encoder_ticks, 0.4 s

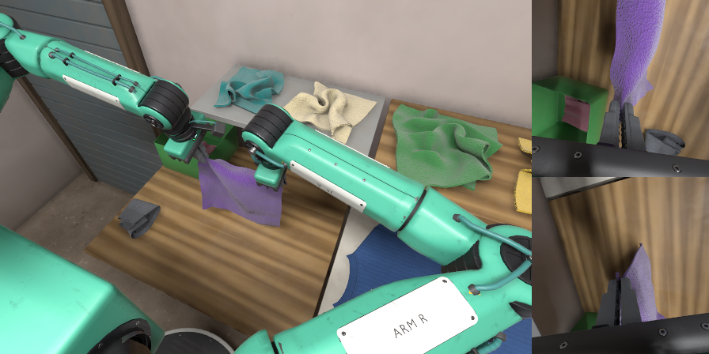R joints 93 47 -86 124 -103 90 -14, 531 -177 294, 31 -1 -95, -95 0 -31, 4. L joints 107 25 -101 116 83 -80 2, 524 36 294, 31 -1 -95, -95 0 -31, 4. Torso joints 690. Base. Camera 119 -328 808, 60 27 -75, 41 -91 -1
3106,2585,1069,3454,877,3072,1889,4,3262,2335,899,3372,2996,1139,2068,4,690,0,0,2048

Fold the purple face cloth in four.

3094,2589,1060,3444,805,3043,1878,1,3253,2335,883,3357,2933,1154,2064,0,690,0,0,2048
